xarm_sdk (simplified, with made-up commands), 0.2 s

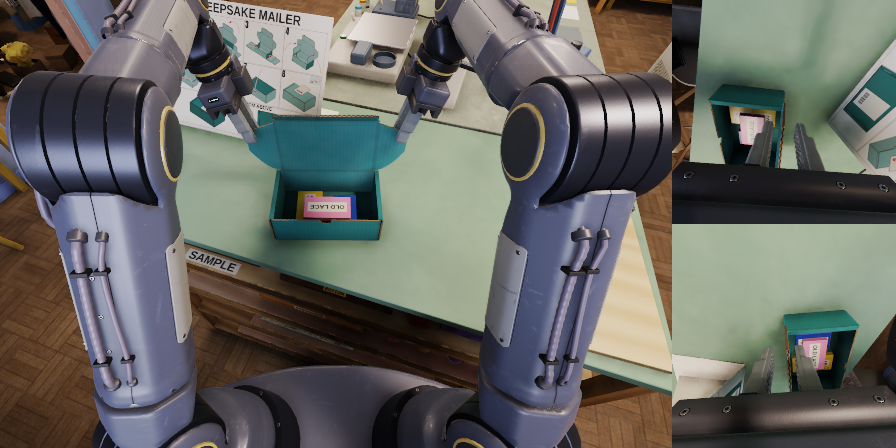R 553 -124 172, -2 25 -97, -100 -1 2, 24. L 551 163 173, -1 -26 -97, 100 1 -1, 24. Base. Head 0 54. Camera 46 0 577, 58 0 -81, 0 -100 0
right.set_servo_cartesian([552.6, -124.5, 172.2, 178.7, 14.8, -89.7])
right.set_gripper_position(182)
left.set_servo_cartesian([551.4, 162.8, 172.9, -179.5, 15.1, 90.8])
left.set_gripper_position(186)
base.move(0.0, 0.0, 0.0)
head.move(0.0, 54.4)

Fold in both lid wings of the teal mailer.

right.set_servo_cartesian([552.6, -124.6, 172.4, 179.2, 14.7, -89.6])
right.set_gripper_position(0)
left.set_servo_cartesian([551.5, 162.8, 172.9, -179.4, 15.1, 90.8])
left.set_gripper_position(1)
base.move(-0.1, 0.1, 0.0)
